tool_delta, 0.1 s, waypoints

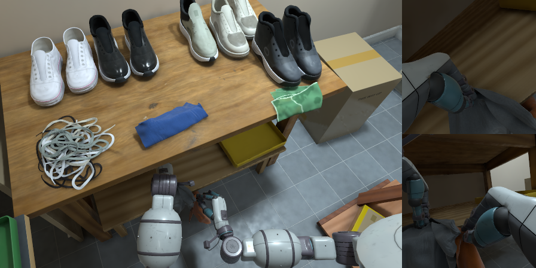R 16 1141 431, -61 53 59, 31 -52 80, 0, tips 21 49 154, 31 64 156, 6 59 153. L -123 1114 485, 1 100 -6, 27 -6 -96, 0, tips 19 -52 153, 31 -60 154, 6 -61 154. Base. Camera 1495, 1 83 56, 100 -1 0

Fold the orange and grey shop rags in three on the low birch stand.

R510515491498494489500t502519493i498485494m500499499 L501500502500500500500t504483494i498512495m500503498 B501501500
